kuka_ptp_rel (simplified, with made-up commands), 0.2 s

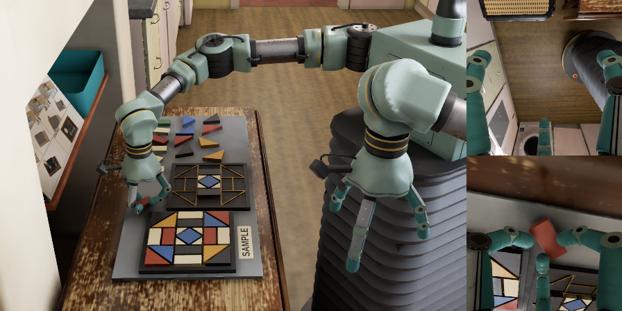R joints 87 36 -104 63 -112 89 -41, 610 -316 778, 0 0 -100, -75 -66 0, 30, tips 0 -23 132, 23 13 133, -18 8 131. L joints 113 49 -90 101 -119 131 -84, 466 275 1052, 0 0 -100, 0 -100 0, 142, tips 0 82 147, 71 -41 147, -71 -41 147. Torso joints 287. Base. Camera 1002 745 1600, -44 -73 -52, -86 51 1

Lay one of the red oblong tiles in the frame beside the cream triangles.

R: PTP_REL {A1 1.96, A2 3.94, A3 -0.94, A4 7.92, A5 -0.73, A6 0.23, A7 -2.91}
R: GRIP(15.3)
